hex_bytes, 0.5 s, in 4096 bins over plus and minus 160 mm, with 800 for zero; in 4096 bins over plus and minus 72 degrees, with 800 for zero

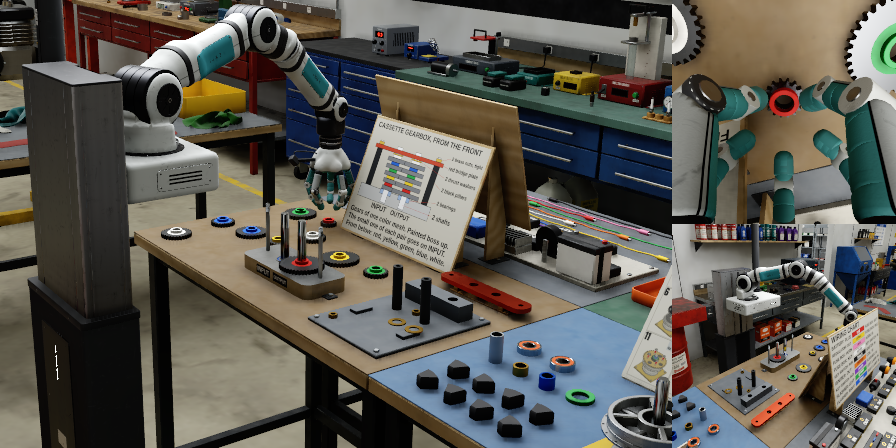R -5 759 2556, 0 100 0, 62 1 78, 52, tips 0 -34 146, 32 -11 146, 20 28 147, -20 27 147, -32 -11 146. Base. Camera 817, 0 31 95, 100 -2 0

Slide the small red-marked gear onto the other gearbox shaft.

8097FA8A28027FF879AB7800800800800800800800800800800800800800800800800800800
